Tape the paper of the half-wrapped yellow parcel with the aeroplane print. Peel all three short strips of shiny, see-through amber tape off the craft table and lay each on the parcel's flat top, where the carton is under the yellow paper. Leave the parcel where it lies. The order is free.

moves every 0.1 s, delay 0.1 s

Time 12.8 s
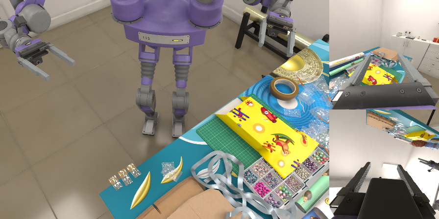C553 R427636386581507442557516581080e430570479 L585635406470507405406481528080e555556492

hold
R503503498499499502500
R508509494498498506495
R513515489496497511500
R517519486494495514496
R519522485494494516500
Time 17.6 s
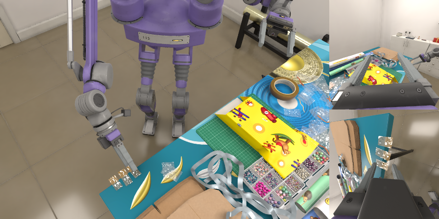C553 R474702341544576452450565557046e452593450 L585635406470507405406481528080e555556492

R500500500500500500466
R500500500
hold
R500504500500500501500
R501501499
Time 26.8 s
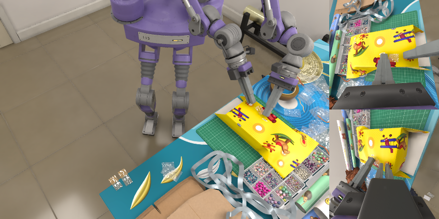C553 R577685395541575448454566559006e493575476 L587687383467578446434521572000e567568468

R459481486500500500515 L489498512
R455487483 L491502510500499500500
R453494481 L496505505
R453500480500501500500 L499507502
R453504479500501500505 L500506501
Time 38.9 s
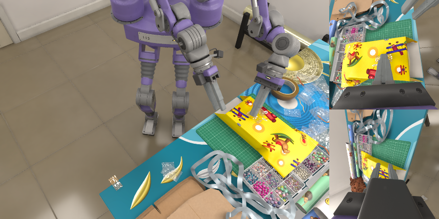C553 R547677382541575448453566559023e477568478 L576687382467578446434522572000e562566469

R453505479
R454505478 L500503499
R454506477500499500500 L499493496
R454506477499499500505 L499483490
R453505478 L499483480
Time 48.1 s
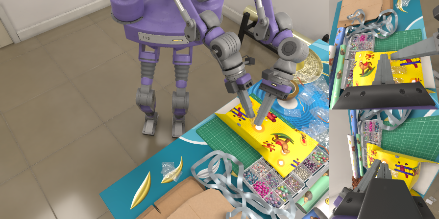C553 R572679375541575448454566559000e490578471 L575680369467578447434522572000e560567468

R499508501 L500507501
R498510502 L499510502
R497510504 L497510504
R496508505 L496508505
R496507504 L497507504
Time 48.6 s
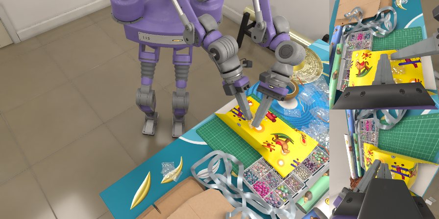C553 R571683376541575448454566559000e491579470 L575684370467578447434522572000e561568466

R498506502 L498507502
R500505501500500501500 L499508501
R500504500500500501514 L500507500
R500502500500500500508 L500504500
R500501500
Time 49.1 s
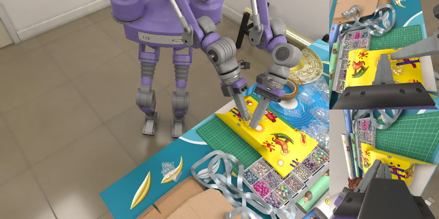C553 R570686377541575448453566559000e491580469 L574687371467578446434522572000e562569464

hold
hold
hold
R499500501
R497500504
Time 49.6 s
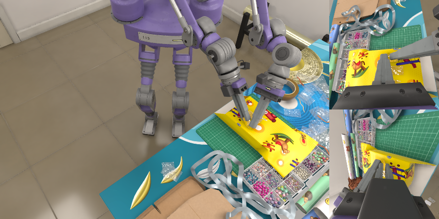C553 R570686377541575448453566559006e491580469 L574687371467578446434522572000e562570464

R494499508
R492499510
R491500510
R491500510
R493500508
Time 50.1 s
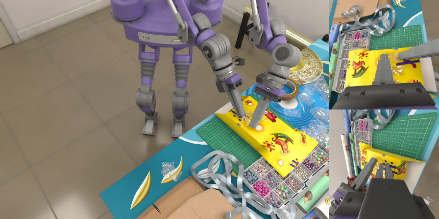C553 R566686382541575448453566559006e489577471 L574687371467578446434522572000e562570464

R497500504
hold
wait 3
R501501499
hold
hold
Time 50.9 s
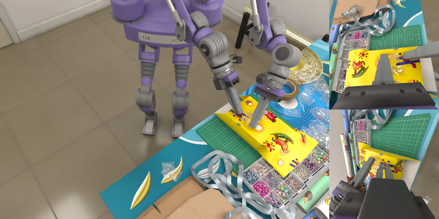C553 R565686384541575448453566559006e488576473 L574687371467578446434522572000e562570464

hold
R496489502500500500505 L499498501
R490476504500500500536 L498494503
R478467502 L493494508
R468464498500500500540 L489498512
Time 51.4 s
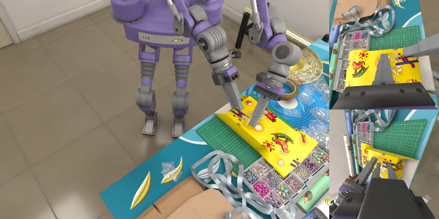C553 R562679385541575448453566559027e485572476 L573686372467578447434522572000e561569466

R464465495500500500534 L491503510
R467468494500500500531 L496506506
R475476495 L499506502
R483484497 L500505500
R491492498 L500504500
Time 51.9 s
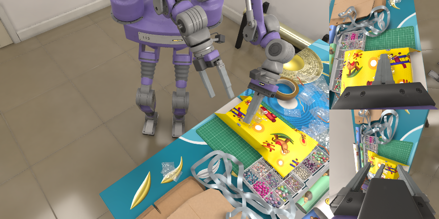C553 R545662383541575449453566559080e472562486 L570687376467578446434522572000e560567467

L501501500
L502489502
L503475505500500500536
L508464515
L514460524500500500540
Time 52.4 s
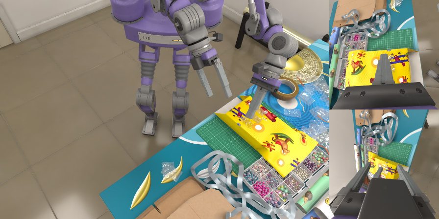C553 R544661382541575448453566559080e470561487 L571680377467578446434522572000e558565471

L517461528500500500540
L517465527500500500540
L512473521500500500540
L508482513500500500531
L504492506
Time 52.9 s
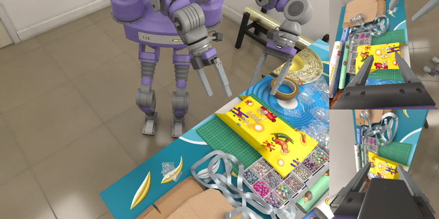C553 R544661383541575448453566559080e470561487 L579661391467578447434522572071e551556490

hold
hold
L500500500
hold
hold
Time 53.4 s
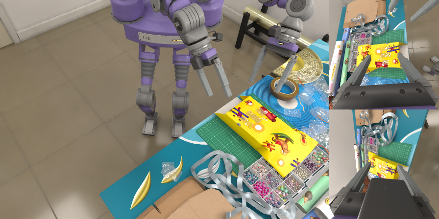C553 R544661383541575448453566559080e470561487 L579660392467578447434522572080e550556492

R500500501
hold
hold
hold
hold
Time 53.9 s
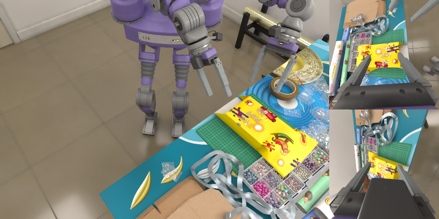C553 R544661383541575448453566559080e470561488 L579660392467578447434522572080e550556492

done
